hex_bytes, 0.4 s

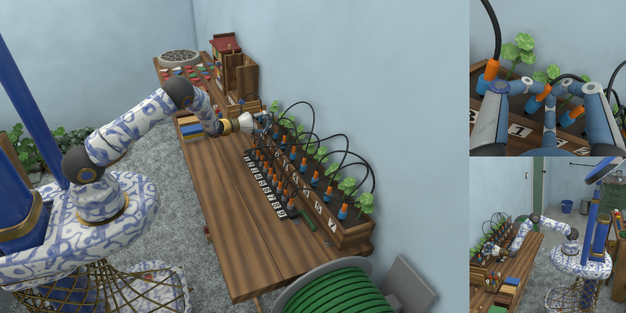R 134 609 1056, 95 2 31, 32 -7 -95, 6, tips 0 -14 131, 8 8 131, -4 8 130. Base. Camera 750, -2 61 79, 100 3 0

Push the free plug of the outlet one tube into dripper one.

7877FC7FE800800800DF080080E7F87FC7F37ED800800800800800800
